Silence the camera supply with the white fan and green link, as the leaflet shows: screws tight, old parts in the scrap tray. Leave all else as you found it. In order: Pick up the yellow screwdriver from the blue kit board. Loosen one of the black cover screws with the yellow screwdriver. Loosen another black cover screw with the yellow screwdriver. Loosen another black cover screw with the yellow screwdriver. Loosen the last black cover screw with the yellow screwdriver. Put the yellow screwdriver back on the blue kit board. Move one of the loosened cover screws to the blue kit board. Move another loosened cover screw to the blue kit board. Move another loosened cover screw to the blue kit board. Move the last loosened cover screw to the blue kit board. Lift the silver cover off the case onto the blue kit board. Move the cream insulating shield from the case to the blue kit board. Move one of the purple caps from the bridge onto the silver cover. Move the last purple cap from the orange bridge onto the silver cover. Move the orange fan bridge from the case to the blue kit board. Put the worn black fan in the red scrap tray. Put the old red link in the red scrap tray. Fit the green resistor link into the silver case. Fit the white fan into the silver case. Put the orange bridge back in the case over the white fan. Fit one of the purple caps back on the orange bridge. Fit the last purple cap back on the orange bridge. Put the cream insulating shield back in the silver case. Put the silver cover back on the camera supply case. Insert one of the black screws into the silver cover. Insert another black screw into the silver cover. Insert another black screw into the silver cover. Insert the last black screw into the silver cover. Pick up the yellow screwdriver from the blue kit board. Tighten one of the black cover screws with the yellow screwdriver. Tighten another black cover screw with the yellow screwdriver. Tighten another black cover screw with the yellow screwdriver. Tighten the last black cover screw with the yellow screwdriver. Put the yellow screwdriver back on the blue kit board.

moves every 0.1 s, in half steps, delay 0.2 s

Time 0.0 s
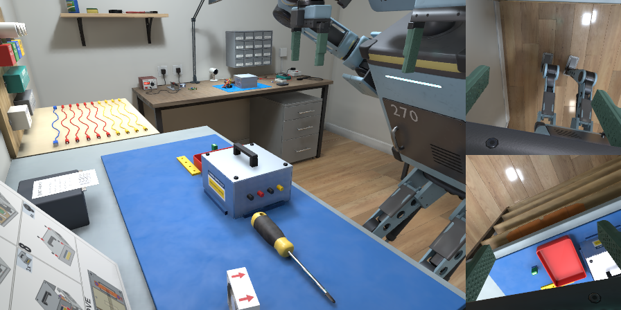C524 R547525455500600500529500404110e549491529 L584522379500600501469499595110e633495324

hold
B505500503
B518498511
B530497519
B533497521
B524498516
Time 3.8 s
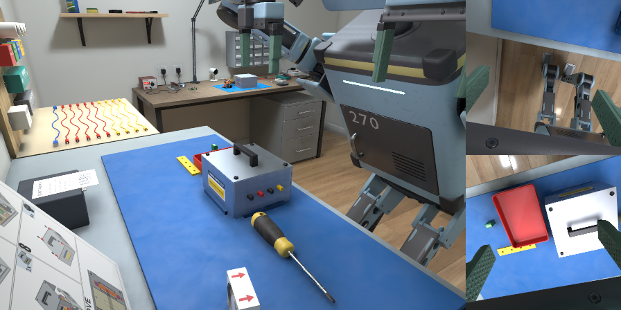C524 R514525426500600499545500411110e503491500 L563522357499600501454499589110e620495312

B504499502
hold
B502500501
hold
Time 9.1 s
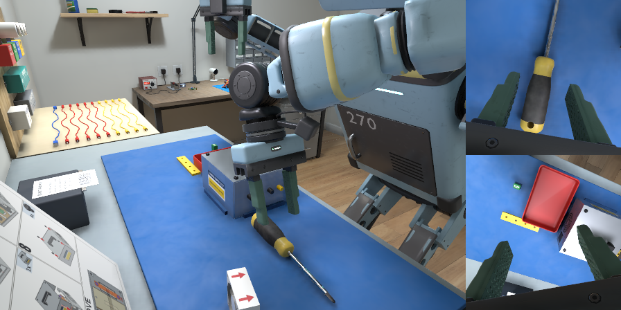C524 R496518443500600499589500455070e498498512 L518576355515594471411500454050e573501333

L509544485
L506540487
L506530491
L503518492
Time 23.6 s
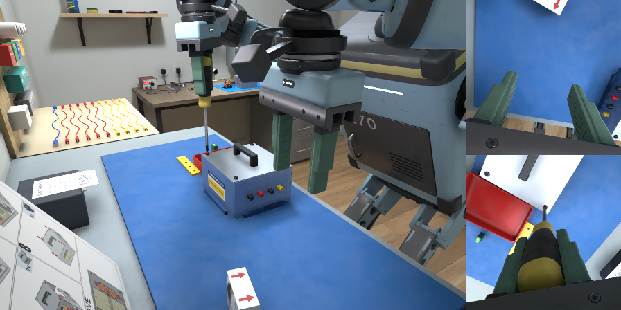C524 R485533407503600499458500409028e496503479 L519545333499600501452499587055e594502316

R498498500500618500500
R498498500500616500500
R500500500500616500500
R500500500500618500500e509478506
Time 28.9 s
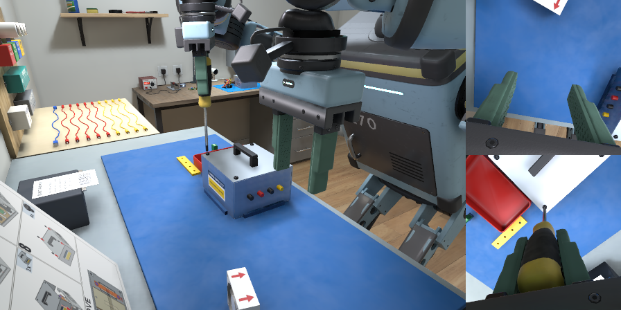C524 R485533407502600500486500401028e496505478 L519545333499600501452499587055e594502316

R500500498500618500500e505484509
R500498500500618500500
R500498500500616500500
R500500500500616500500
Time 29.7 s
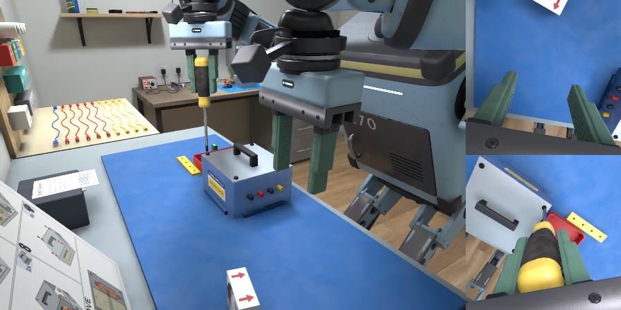C524 R485533407500600497406501535028e497498482 L519545333499600501452499587055e594502316

R500500500500616500500
R500500500500618500500e514474498
R500500500500618500500
R500498502500616500500
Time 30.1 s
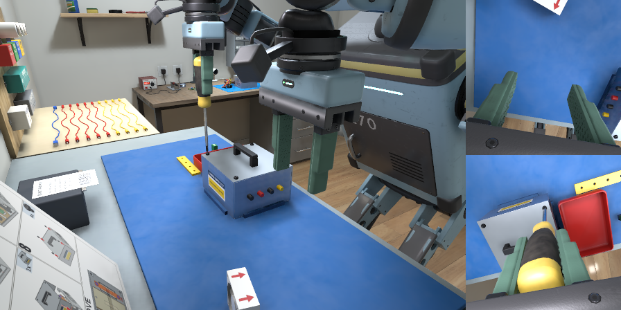C524 R485533407498600498469502595028e499495482 L519545333499600501452499587055e594502316

R500498500500616500500
R500500500500618500500
R500500502500616500500e517474493
R500500502500582500500
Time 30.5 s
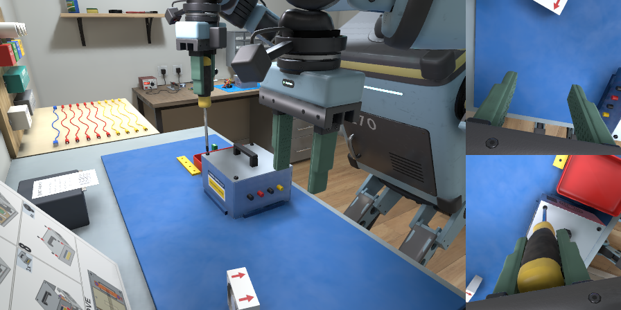C524 R484533407497600500554502584028e502490481 L519545333499600501452499587055e594502316

R502498500500534500500
hold
hold
R500510500500500500500
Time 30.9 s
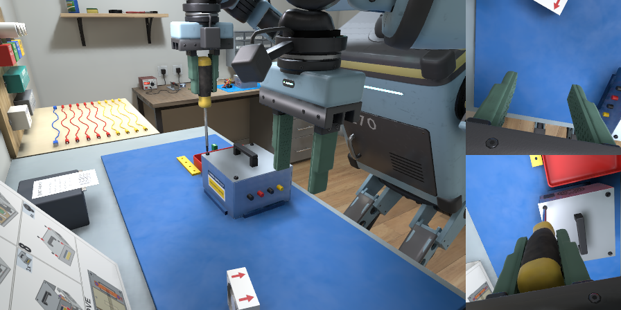C524 R485533407497600501587502549028e505486481 L519545333499600501452499587055e594502316

R500518500500492500500
R500514500500450500500
R498510498500406498500
R498510498500386498500
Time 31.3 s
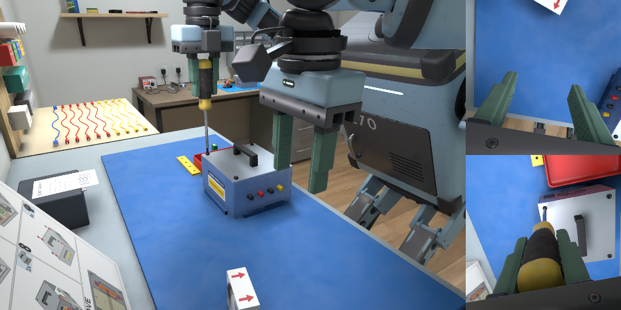C524 R485534407497600501583502555029e505487481 L519545333499600501452499587055e594502316

R498510500500382498500
R500510500500382500500
R500510500500382500500e487522506
R498510500500380498500e488522502
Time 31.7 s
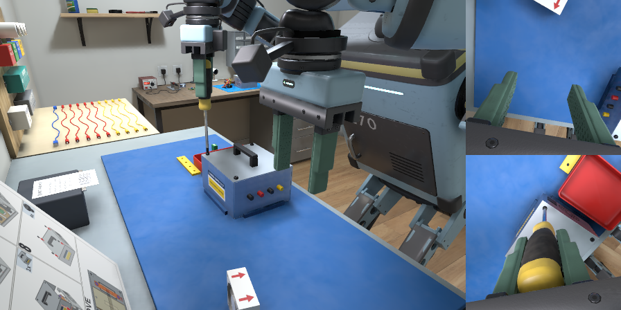C524 R485534407497600499514502599028e501491482 L519545333499600501452499587055e594502316

R498510500500380498500e486526502
R500510500500382500500e488524502
R500510500500382500500e488524498
R498510500500380500500e488524496
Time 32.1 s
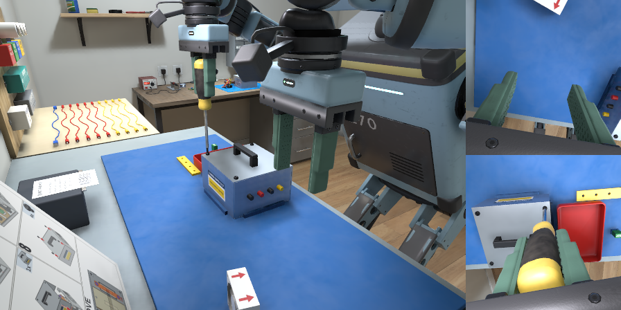C524 R485534407498600497432501573028e499496482 L519545333499600501452499587055e594502316

R498510500500380498500e490524496
R498510500500382498500e493520495
R500510500500382500500
R500510500500382500500
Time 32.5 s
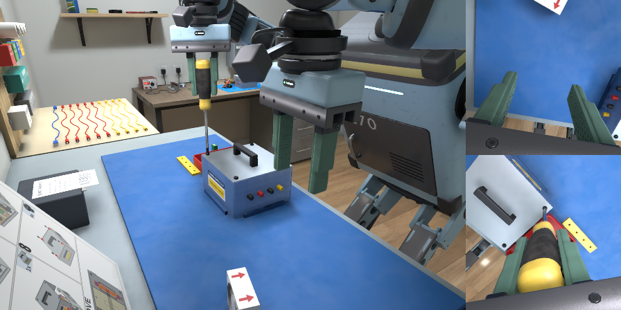C524 R485534407501600497400501492028e497500481 L519545333499600501452499587055e594502316

R498510502500380500500
R498510502500380500500
R498510500500382500500
R498510500500382500500
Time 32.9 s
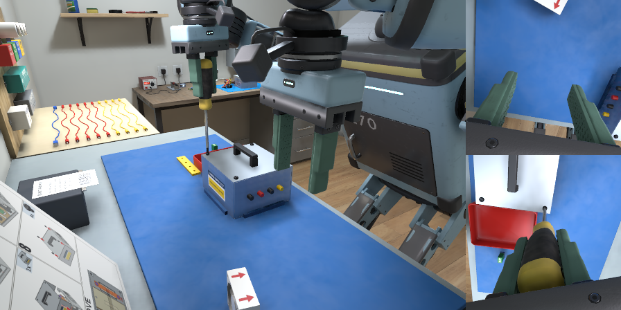C524 R485534407502600499444500417028e496503480 L519545333499600501452499587055e594502316

R498510500500380500500e497512493
R498510500500380500500e497510493
R498508500500390500500e497512495
R498500500500432498500e500502498
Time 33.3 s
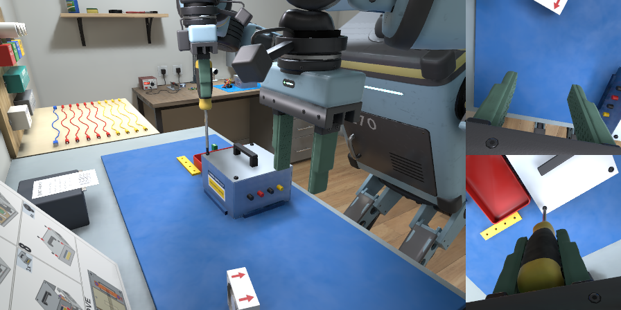C524 R485534407501600501530501404028e495506478 L519545333499600501452499587055e594502316

R498490500500484498500
R500488500500544500500e506482503
R502494500500592500500e505482507
R500498500500612500500
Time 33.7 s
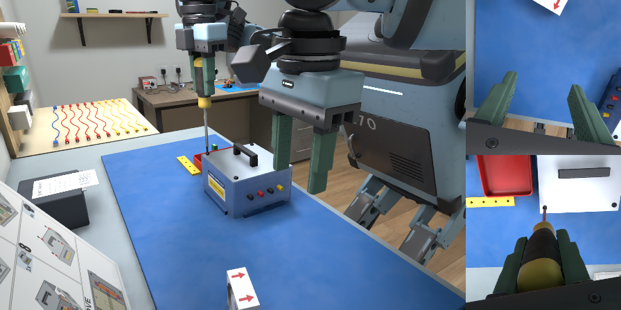C524 R485533407501600502559501420028e495506477 L519545333499600501452499587055e594502316

R498500500500616500500
R500498498500618500500
R502500500500618500500e504482511
R500500500500616500500
